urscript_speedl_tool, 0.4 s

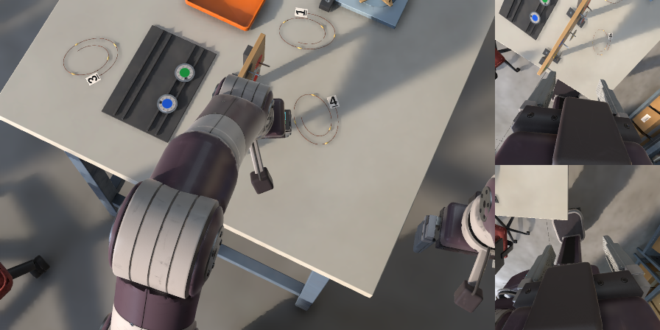R 282 978 189, 0 100 0, 98 0 -20, 94. L 12 1050 384, 8 97 23, 100 -8 1, 80. Base. Camera 2160, 0 95 30, 100 0 0

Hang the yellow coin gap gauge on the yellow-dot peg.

speedl(in_tool([0.000, 0.000, 0.000, 0.00, 0.00, 0.00]), a=5) # right
rq_move(0) # right
speedl(in_tool([-0.006, 0.018, 0.051, -0.24, 0.44, -0.46]), a=5) # left
rq_move(49) # left
set_base([0.000, 0.000, 0.000])
